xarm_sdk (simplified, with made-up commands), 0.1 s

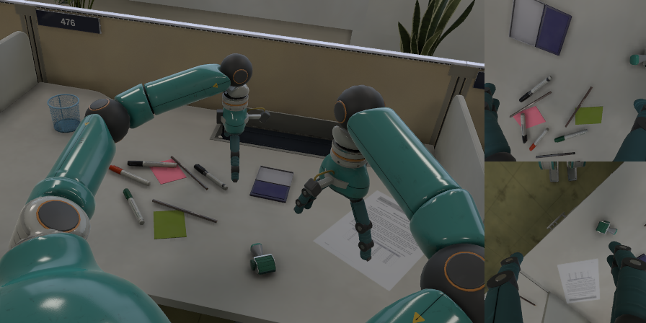R 507 -1 1000, 0 0 -100, 0 100 0, 126, tips 0 -75 146, 12 74 147, -12 74 147. L 596 390 886, 1 -2 -100, -58 -81 1, 126, tips 0 102 126, 12 -100 130, -12 -100 130. Camera -46 -375 1576, 54 61 -57, 78 -63 6
right.set_servo_cartesian([506.9, -0.9, 999.8, -180.0, 0.1, 179.9])
right.set_gripper_position(850)
right.move_thumb(0.0, -74.9, 145.6)
right.move_index(11.5, 73.6, 146.7)
right.move_middle(-11.5, 73.6, 146.7)
left.set_servo_cartesian([596.2, 389.8, 885.8, 179.5, -1.3, -35.6])
left.set_gripper_position(850)
left.move_thumb(0.0, 101.9, 125.5)
left.move_index(11.5, -100.0, 130.1)
left.move_middle(-11.5, -100.0, 130.1)

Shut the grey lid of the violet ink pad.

right.set_servo_cartesian([506.9, -0.7, 1000.4, -180.0, 0.1, 180.0])
left.set_servo_cartesian([641.2, 381.4, 860.4, 180.0, -2.1, -43.0])
left.move_thumb(0.0, 102.2, 125.3)
left.move_index(11.5, -102.0, 128.3)
left.move_middle(-11.5, -102.0, 128.3)
